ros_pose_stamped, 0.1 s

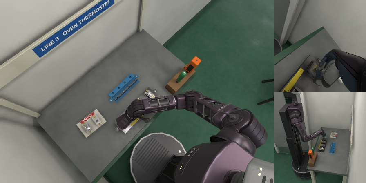R 394 9 861, 13 -10 -99, 7 99 -10, 7, tips 14 23 91, 15 49 92, 6 36 58, -8 34 51, -18 34 46. Base. Camera 301 105 1824, 16 -28 -95, -76 -64 6
pose: {position: {x: 0.3941, y: 0.0089, z: 0.8612}, orientation: {x: 0.033, y: 0.996, z: -0.050, w: 0.067}}
gripper: {position: 0.0071}
thumb: {thumb_x: 0.0143, thumb_y: 0.0230, thumb_z: 0.0907}
index: {index_x: 0.0152, index_y: 0.0489, index_z: 0.0916}
middle: {middle_x: 0.0056, middle_y: 0.0365, middle_z: 0.0578}
ring: {ring_x: -0.0080, ring_y: 0.0343, ring_z: 0.0510}
little: {little_x: -0.0182, little_y: 0.0340, little_z: 0.0465}
base: {forward: 0.0000, left: 0.0000, turn_left: 0.000}

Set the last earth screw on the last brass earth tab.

pose: {position: {x: 0.4070, y: -0.0031, z: 0.8791}, orientation: {x: 0.034, y: 0.995, z: -0.047, w: 0.075}}
gripper: {position: 0.0110}
thumb: {thumb_x: 0.0144, thumb_y: 0.0224, thumb_z: 0.0907}
index: {index_x: 0.0138, index_y: 0.0558, index_z: 0.0917}
middle: {middle_x: 0.0056, middle_y: 0.0365, middle_z: 0.0597}
ring: {ring_x: -0.0080, ring_y: 0.0343, ring_z: 0.0529}
little: {little_x: -0.0181, little_y: 0.0330, little_z: 0.0483}
base: {forward: -0.0002, left: 0.0000, turn_left: 0.000}
